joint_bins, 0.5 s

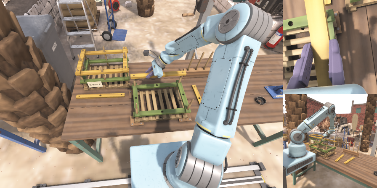R joints 28 43 33 106 -136 -48 -104, 558 87 195, 0 67 -74, 100 0 0, 25. Torso joints 579. Base. Head -6 54. Camera 12 177 756, 58 -6 -81, -10 -100 0

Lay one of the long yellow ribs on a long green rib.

126 138 126 129 127 138 117 60 128 128 128 128 128 128
